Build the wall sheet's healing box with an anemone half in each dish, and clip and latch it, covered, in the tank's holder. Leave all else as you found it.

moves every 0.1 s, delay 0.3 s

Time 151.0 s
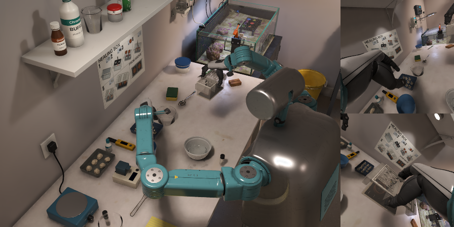C539 R547739603486599510423483561073t515504625i521592626m504592625e624736615 L481751559527587542538530413017t515476624i515431625m506456574e485732447

B499489503
B499485503
B498481504
Rt500534496m501487499 B498478505
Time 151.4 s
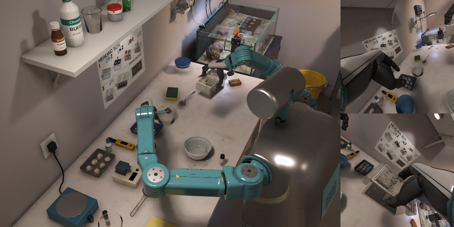C539 R548739605486599510422483561073t515504625i521592626m504592625e625736618 L482750560527587542539530413017t515476624i515431625m506456574e488732449

B498474506
B498471507
B498468508
B497464509
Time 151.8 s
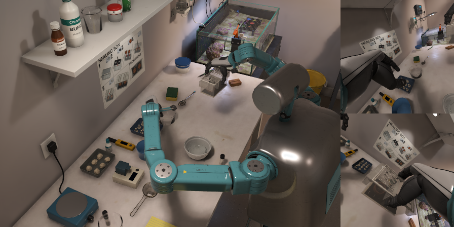C539 R553739611486599510421483559073t515504625i521592626m504592625e630736625 L488750565526587542540530413017t515476624i515431625m506456574e495732454

B497460509
B497457510
B496455511
B496452512
